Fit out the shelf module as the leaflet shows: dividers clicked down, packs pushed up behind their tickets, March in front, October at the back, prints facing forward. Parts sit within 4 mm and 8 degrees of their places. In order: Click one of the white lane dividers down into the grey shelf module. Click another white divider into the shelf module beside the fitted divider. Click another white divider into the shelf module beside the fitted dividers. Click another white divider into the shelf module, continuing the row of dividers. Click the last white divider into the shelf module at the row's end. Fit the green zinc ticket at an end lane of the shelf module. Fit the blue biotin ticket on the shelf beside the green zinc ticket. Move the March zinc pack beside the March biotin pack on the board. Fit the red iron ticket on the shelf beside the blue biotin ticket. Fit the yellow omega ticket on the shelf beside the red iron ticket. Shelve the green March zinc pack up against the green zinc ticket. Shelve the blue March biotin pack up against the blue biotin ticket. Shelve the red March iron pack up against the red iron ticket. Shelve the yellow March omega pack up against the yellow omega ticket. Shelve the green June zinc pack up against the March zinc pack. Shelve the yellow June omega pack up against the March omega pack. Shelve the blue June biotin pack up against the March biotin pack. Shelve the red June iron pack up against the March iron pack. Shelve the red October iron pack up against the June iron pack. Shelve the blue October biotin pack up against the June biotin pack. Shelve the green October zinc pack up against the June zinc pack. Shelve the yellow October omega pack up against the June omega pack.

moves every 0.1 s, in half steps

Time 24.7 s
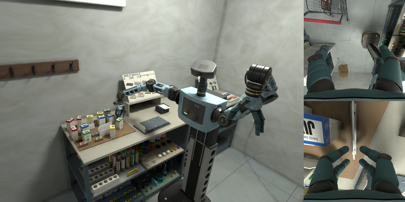C525 R439723648500600500558500581023t519480631i519520631m481520631r481480631e511641648 L604599421500600500439500579112t519566631i519434631m481434631r481566631e650581469

hold
hold
hold
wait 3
R504496500
hold
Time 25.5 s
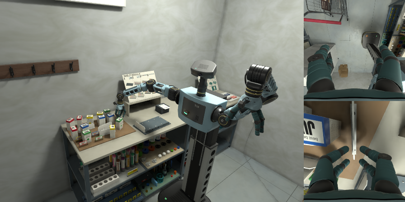C525 R439723648500600500558500581023t519480631i519520631m481520631r481480631e511641648 L604599421500600500439500579112t519566631i519434631m481434631r481566631e650581469

hold
hold
Rt500505500i500495500m500495500r500505500
hold
hold
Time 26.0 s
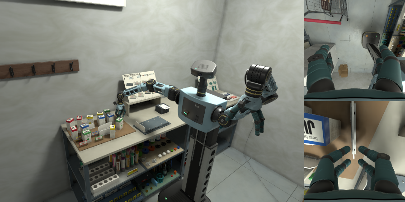C525 R439723648500600500558500581016t519484631i519516631m481516631r481484631e511641649 L604599421500600500439500579112t519566631i519434631m481434631r481566631e650581469

Rt500507498i500491497m500490497r500509497
R502502499t500501500i500499500m500499500r500501500
R496512502
R493526503500498500500
R495534502
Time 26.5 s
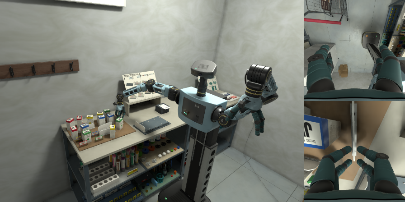C525 R438726649500600500558500582012t519486631i519514631m481514631r481486631e509641647 L604599421500600500439500579112t519566631i519434631m481434631r481566631e650581469

R496536502
R500524500
R503512501
hold
hold
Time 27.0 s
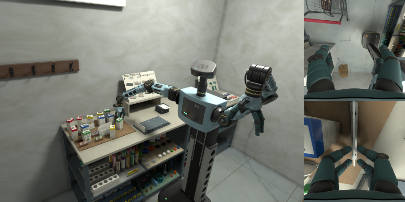C525 R438730649500600500557500582012t519486631i519514631m481514631r481486631e507641645 L604599421500600500439500579112t519566631i519434631m481434631r481566631e650581469

hold
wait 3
Rt500502500i500499500m500499500r500501500
Rt500506500i500496500m500495500r500505500
hold
Rt500506500i500496500m500495500r500505500
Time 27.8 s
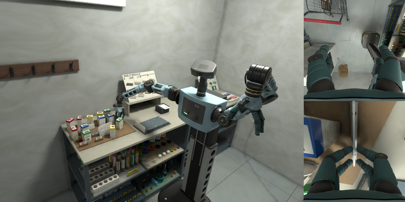C525 R438730649500600500557500582006t519490631i519512631m481511631r481489631e507641645 L604599421500600500439500579112t519566631i519434631m481434631r481566631e650581469

Rt500506500i500495500m500495500r500505500
Rt500501500m500495500r500505500
Ri500501500m500500499r500505500
Rt500509495i500489495m500488494r500511495
Rt500521488i500472483m500472482r500527482
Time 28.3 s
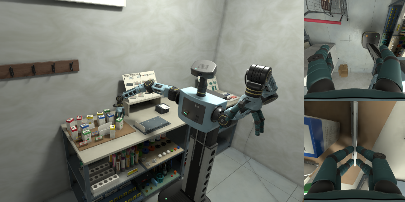C525 R438730649500600500557500582001t519493631i519510631m481510631r481493632e507641645 L604599421500600500439500579112t519566631i519434631m481434631r481566631e650581469

Rt500529480i500460468m500459468r500538468
R502498499t500529480i500459466m500458465r500539466
R502486499r500538467
R502468499
R502436499
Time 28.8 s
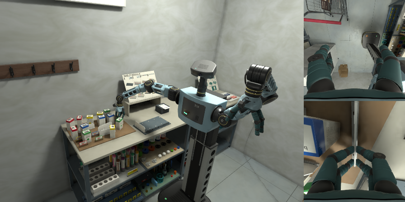C525 R438728649500600500557500582000t519495630i519508630m481508630r481495630e507641646 L604599421500600500439500579112t519566631i519434631m481434631r481566631e650581469

R502402499
R506374495
R514354487500502500500
R533366461500506500500
R557396426501510497500
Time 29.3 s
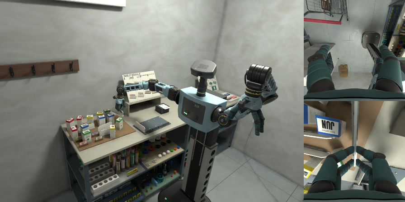C525 R439705646499600500558501581000t519495630i519508630m481508630r481495630e516640652 L604599421500600500439500579112t519566631i519434631m481434631r481566631e650581469

R578436395501512497500
R592468378501514497500
R599486368499514498500e539508520
R602496365499516498500e528506514
R603498364497516499500e516508506
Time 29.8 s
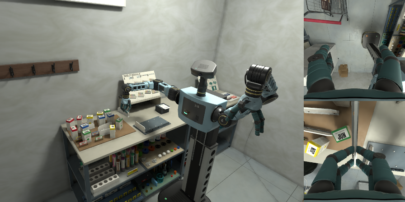C525 R456697623499600501566500575000t519495630i519508630m481508630r481495630e525641657 L604599421500600500439500579112t519566631i519434631m481434631r481566631e650581469

R603500364498516496500e503500503
R602500365497516497500e489500494
R601500367498514496500t500527481i500459465r500538466e475498489
R588500384497514497500
R571500409
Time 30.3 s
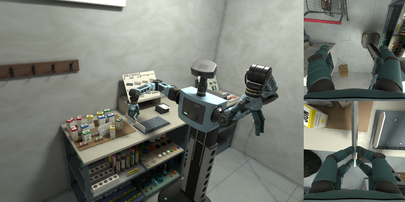C525 R475697596499600501573500568000t519495630i519508630m481508630r481495630e523641656 L604599421500600500439500579112t519566631i519434631m481434631r481566631e650581469

R550500440499508498500
R529500467499504498500
hold
hold
hold
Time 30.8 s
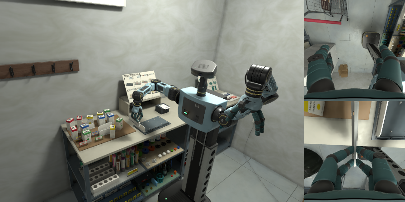C525 R481697588500600500576500565000t519495630i519508630m481508630r481495630e520640655 L604599421500600500439500579112t519566631i519434631m481434631r481566631e650581469

hold
hold
hold
Rt500527482 B496499500
B486495500
B472490499
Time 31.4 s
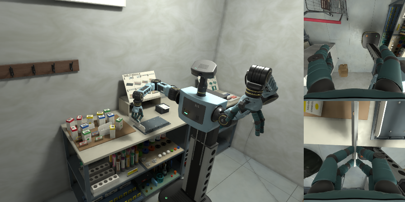C525 R482697589500600501576499565000t519495630i519508630m481508630r481495630e521640657 L605599421500600501439500579112t519566631i519434631m481434631r481566631e651581471

B459485499
B449482498
B443480498
B442480498
B445480499
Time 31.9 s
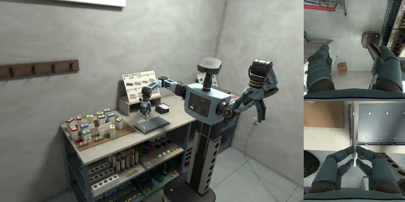C525 R500697618500600500576500565000t519495630i519508630m481508630r481495630e537640680 L622598450500600500439500579112t519566631i519434631m481434631r481566631e666581494

B452483499
B463487499
B476491499
B489496500
hold
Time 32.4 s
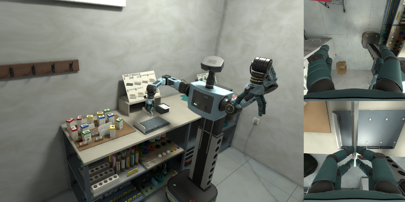C525 R508697631500600500576500565000t519495630i519508630m481508630r481495630e546640696 L630598462500600500439500580112t519566631i519434631m481434631r481566631e675581509

Rt500526483r500538465
hold
hold
hold
R506524508500498500500
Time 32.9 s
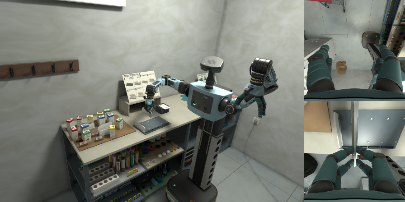C525 R508697630500600500576500565000t519495630i519508630m481508630r481495630e546640695 L629599461500600500439500580112t519566631i519434631m481434631r481566631e675581509

R503556507501498497500
R502602505503498497500
R502630505
R504626505502498499500
R504602505
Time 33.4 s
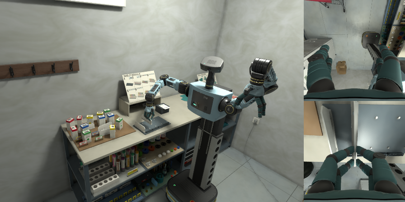C525 R508718630502600502575497566000t519495630i519508630m481508631r481495630e543640693 L629599461500600500439500580112t519566631i519434631m481434631r481566631e675581509

R506562504
R505530502
R503510501
hold
hold
hold
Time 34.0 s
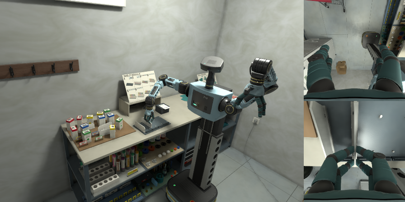C525 R508724631502600502575498566000t519495630i519508630m481508631r481495630e541640692 L629599461500600500439500580112t519566631i519434631m481434631r481566631e675581509

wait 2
R501500497
R501504493
R499510494
R500518496t500525484i500459464m500459465
R500522500
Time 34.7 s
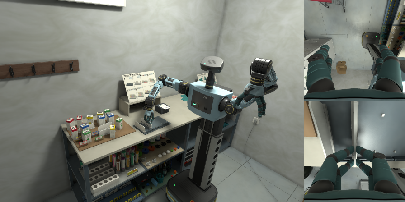C525 R508726630502600502575497566000t519495630i519508630m481508631r481495630e539640691 L629599461500600500439500580112t519566631i519434631m481434631r481566631e675581509

R500524500
R503524501
R503524501
R503516501
hold
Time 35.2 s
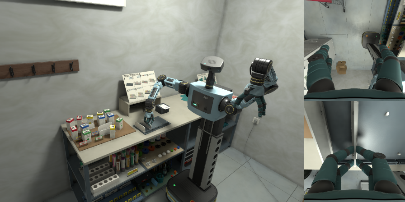C525 R508730630502600502575498566000t519495630i519508630m481508630r481495630e538640690 L629599461500600500439500580112t519566631i519434631m481434631r481566631e675581509

R503506501
R503500501
hold
hold
hold
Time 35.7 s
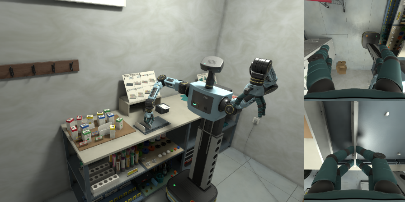C525 R508730630502600502575498566000t519495630i519508630m481508630r481495630e538640690 L629599461500600500439500580112t519566631i519434631m481434631r481566631e675581509

hold
R503498501
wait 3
Rt500516492i500472482m500472482r500526482
Rt500503499i500495498m500495498r500505498
R502500499t500498500i500502500m500502500r500498500
Rt500497500i500504500m500504500r500497500
R502500499t500491500i500508500m500508500r500492500
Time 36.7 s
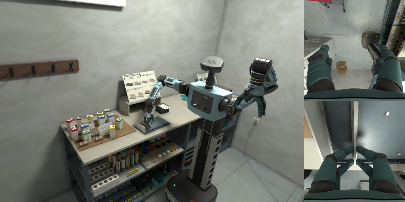C525 R508730630502600502575498566003t519492631i519511631m481511631r481492630e538640690 L629599461500600500439500580112t519566631i519434631m481434631r481566631e675581509

Rt500483500i500516500m500516500r500483500
Rt500485500i500512500m500512500r500485500
Rt500491500i500507500m500507500r500490500
Rt500498500r500497500
hold
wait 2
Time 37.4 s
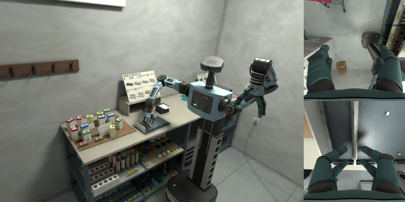C525 R508730629502600502575498566030t519477631i519523631m481523631r481477631e538640690 L629599461500600500439500580112t519566631i519434631m481434631r481566631e675581509

R501490502
R501468502
R500434500
R497396499500498500500
R479380498502484499500
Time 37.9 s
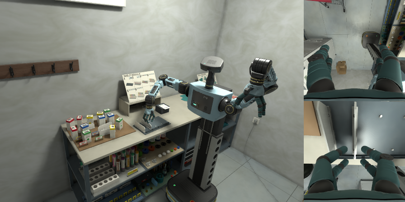C525 R507718629501600502575498566030t519477631i519523631m481523631r481477631e541640692 L629599461500600500439500580112t519566631i519434631m481434631r481566631e675581509

R438392495500452500500
R396422492500418500500
R363456487500394500500
R345480486500384500500
R340494486498380501500
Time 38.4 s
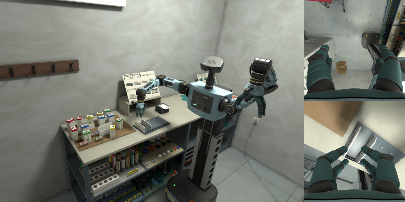C525 R484706627501600502524498597030t519477631i519523631m481523631r481477631e533638686 L629599461500600500439500580112t519566631i519434631m481434631r481566631e675581509

R340498486496378502500e424494414
R345498486496378502500e426494404
R356498488497388503500e433494399
R382498491497408503500
R414496495500434504500
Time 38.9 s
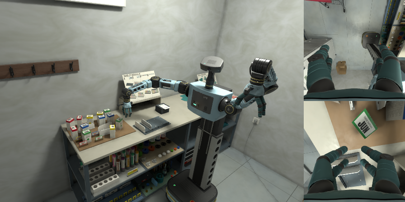C525 R455706625502600500449501586030t519477631i519523631m481523631r481477631e519638667 L629599461500600500439500580112t519566631i519434631m481434631r481566631e675581509

R451498498500462504500
hold
hold
hold
hold
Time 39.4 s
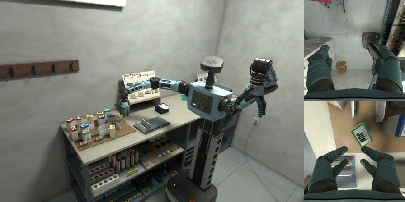C525 R451706625500600500440500580030t519477631i519523631m481523631r481477631e517638661 L629599461500600500439500580112t519566631i519434631m481434631r481566631e675581509

hold
hold
hold
R501500502
hold
hold
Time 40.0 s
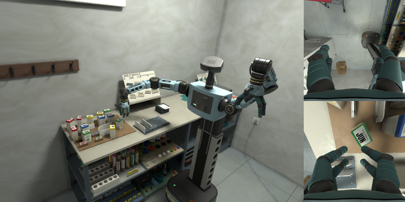C525 R450706625500600500440500580030t519477631i519523631m481523631r481477631e517638661 L629599461500600500439500580112t519566631i519434631m481434631r481566631e675581509

hold
B502500500
B508500500
B518500500
B529501500
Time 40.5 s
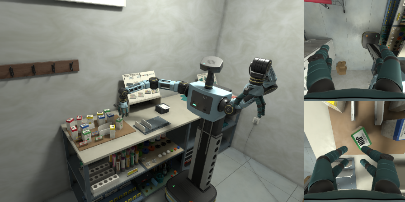C525 R447705622500600500440500580030t519477631i519523631m481523631r481477631e514638659 L626598459499600500439500580112t519566631i519434631m481434631r481566631e672581507

R496502495 B539501500
B547501500
B552501500
B554501499
B553501499
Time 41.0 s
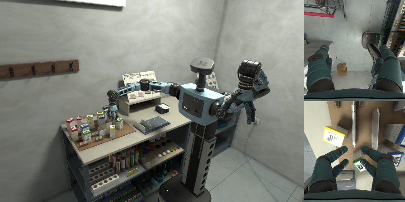C525 R426706606500600501440500580030t519477631i519523631m481523631r481477631e495638644 L604599441500600500440500580112t519566631i519434631m481434631r481566631e653581492

B549501500
B544501500
B536500500
B527500500
B516500500
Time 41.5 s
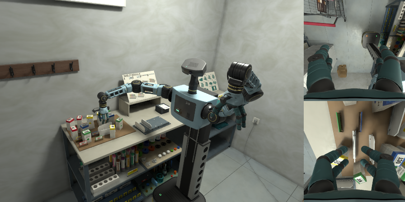C525 R411706594500600501440500580030t519477631i519523631m481523631r481477631e479638632 L589599429500600500439500580112t519566631i519434631m481434631r481566631e637581479

hold
hold
hold
hold
hold
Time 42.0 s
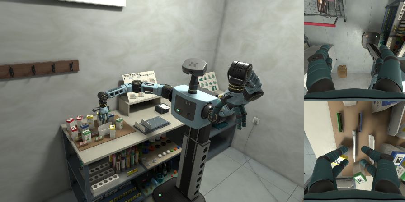C525 R411706594500600500440500580030t519477631i519523631m481523631r481477631e477638630 L590599430500600500440500580112t519566631i519434631m481434631r481566631e636581478

hold
hold
hold
hold
hold
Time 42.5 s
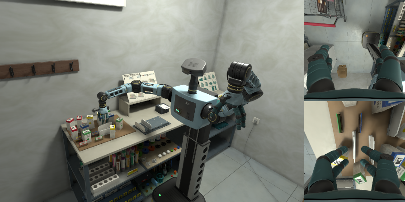C525 R411706594500600500440500580030t519477631i519523631m481523631r481477631e477638630 L589599430500600500440500580112t519566631i519434631m481434631r481566631e636581478

hold
hold
R503516501
R504534500
R507562501
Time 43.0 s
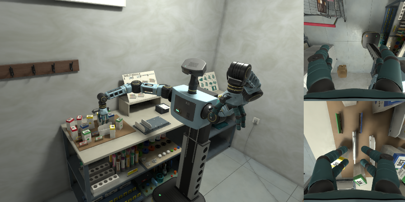C525 R411709594500600500440500580030t519477631i519523631m481523631r481477631e477639630 L589599430500600500440500580112t519566631i519434631m481434631r481566631e636581478

R507580501
R504578500
R503564501
R502538499498498501500
R503518501
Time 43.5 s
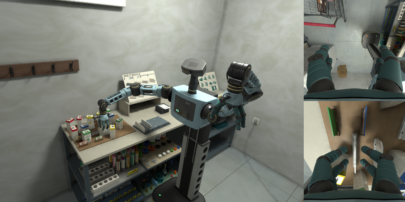C525 R411723594500600500439500580030t519477631i519523631m481523631r481477631e476644627 L589599430500600500440500580112t519566631i519434631m481434631r481566631e636581478

hold
hold
hold
hold
hold
Rt500504500i500496500m500495500r500504500
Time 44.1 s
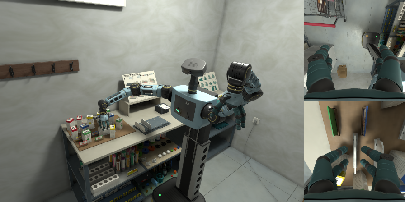C525 R411723594500600500439500579030t519477631i519523631m481523631r481477631e476644627 L589599430500600500440500580112t519566631i519434631m481434631r481566631e636581478

hold
Rt500504500i500496500m500495500r500504500
Rt500504500i500496500m500495500r500504500
Rt500504500i500496500m500496500r500504500
Rt500504500i500496500r500504500
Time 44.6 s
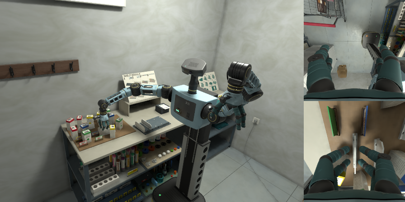C525 R411723594500600500439500579019t519483631i519518631m481516631r481483631e476644627 L589599430500600500440500580112t519566631i519434631m481434631r481566631e636581478

Ri500496499m500496499r500503499
Rt500508497i500487495m500486495r500513495
Rt500502499i500496499m500496499r500504499
Rt500507498i500490497m500490496r500510497
R500506500t500496502i500505503m500507503r500495503
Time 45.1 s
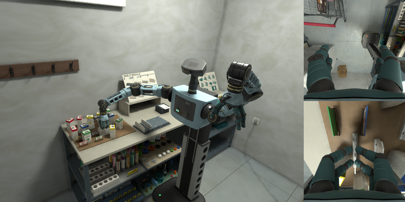C525 R411723594500600500439500579004t519489629i519509629m481508629r481491628e476644627 L589599430500600500440500580112t519566631i519434631m481434631r481566631e636581478

R496518500r500494503
R495532498
R495538498m500504501
R500534500
hold
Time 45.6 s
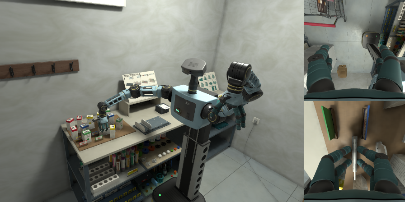C525 R410729593500600500439500579012t519486631i519514631m481514631r481486631e476647623 L589599430500600500440500580112t519566631i519434631m481434631r481566631e636581478

R503508501
hold
R503500501
hold
hold
hold
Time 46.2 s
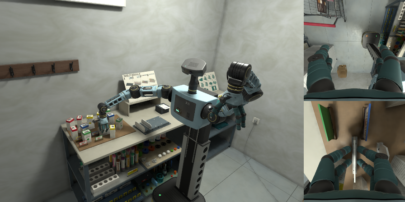C525 R410730593500600500439500579013t519486631i519514631m481515631r481486631e476647623 L589599430500600500440500580112t519566631i519434631m481434631r481566631e636581478

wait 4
R503496501
hold
hold
hold
Rt500505500i500495500m500495500r500506500
hold
Rt500505500i500495500m500495500
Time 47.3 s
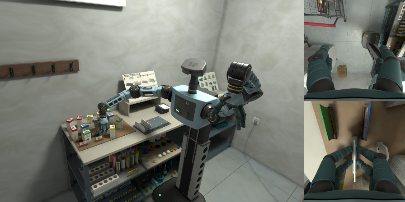C525 R410730593500600500439500579005t519490631i519511631m481511631r481490631e476647623 L589599430500600500440500580112t519566631i519434631m481434631r481566631e636581478

Rt500505500i500495500m500495500r500506500
Rt500505500i500495500m500495500r500506500
R503500501t500501500i500499500m500499500r500502500
Rt500511494i500481490m500482490r500518490
Rt500521486i500466476m500467477r500533476
R503496501t500528479i500458463m500459464r500541463
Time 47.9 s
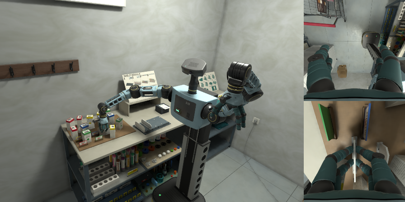C525 R410730593500600500439500579000t519493630i519508631m481508631r481494631e476647623 L589599430500600500440500580112t519566631i519434631m481434631r481566631e636581478

R503480501t500527481i500459465r500540465
R503460501m500460466
R503428501
R503400501
R508372503500504500500
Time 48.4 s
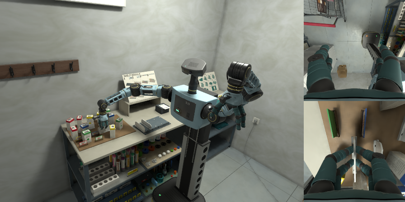C525 R410721593500600500439500579000t519494629i519507631m481507630r481494631e476643627 L589599430500600500440500580112t519566631i519434631m481434631r481566631e636581478

R519360507500512500500
R551376525500534500500
R583404544500558500500
R615442560501580497500
R632470570501594497500
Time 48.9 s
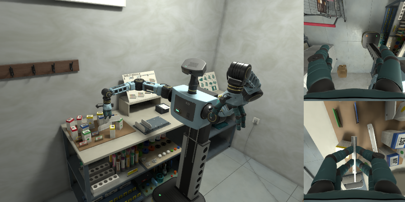C525 R421698599498600500462500592000t519494629i519507631m481507630r481494631e484637644 L589599429500600500440500580112t519566631i519434631m481434631r481566631e636581478

R641490575501600497500
R643496574499602498500
R645498573499604498500e621520588
R644500571498604496500e627524579
R641500570498600496500t500526483e635528567
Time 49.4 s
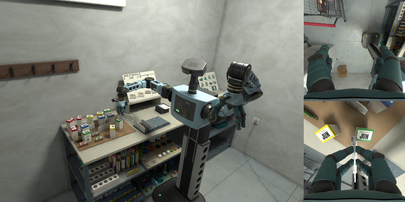C525 R449697614498600500532500595000t519494629i519507631m481507630r481494631e508640665 L589599430500600500440500580112t519566631i519434631m481434631r481566631e635581478

R635500567498596496500e635524551
R612500555498580496500
R587500542500560496500
R553500525500536496500
R525500513
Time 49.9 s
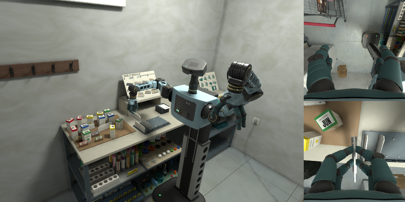C525 R470697625499600500575501567000t519494629i519507631m481507630r481494631e530643672 L589599430500600500440500580112t519566631i519434631m481434631r481566631e635581478

hold
hold
hold
hold
B497500500
